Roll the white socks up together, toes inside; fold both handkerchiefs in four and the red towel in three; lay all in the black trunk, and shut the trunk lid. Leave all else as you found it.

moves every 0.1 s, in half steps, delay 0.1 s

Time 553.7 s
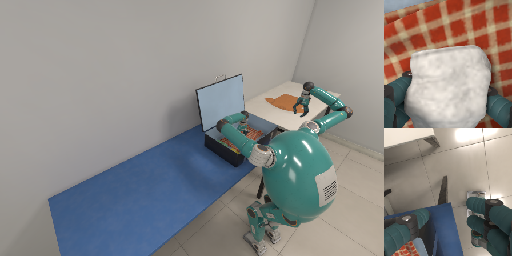C534 R717691576500600500550500413041t500470645i512528646m488529647e768665533 L602746567500600500409500459038t500531646i512476647m488475648e552677514

Lt500505500
Li500497500
hold
hold
hold
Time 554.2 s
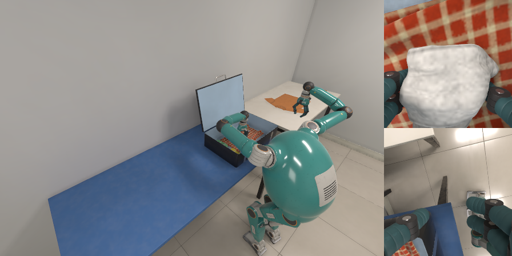C534 R717691576500600500550500413041t500470645i512528646m488529647e768665533 L602746567500600500409500459066t500542645i512459647m488459646e552677514

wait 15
L500484500t500502500i500498500m500498500
L500466500
L500456500
L500456500
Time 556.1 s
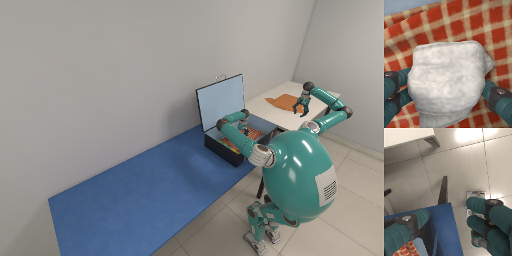C534 R717691576500600500550500413041t500470645i512528646m488529647e768665533 L602741568500600500409500459068t500544645i512458647m488458646e551675514

L500450500
L500440500
L500432500
L500426500
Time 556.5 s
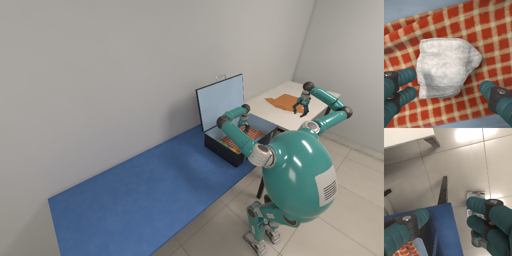C534 R717691576500600500550500413041t500470645i512528646m488529647e768665533 L602729568500600500409500459069t500544645i512458647m488458646e552670513

L500424500
L500428500
L500454500
L500484500
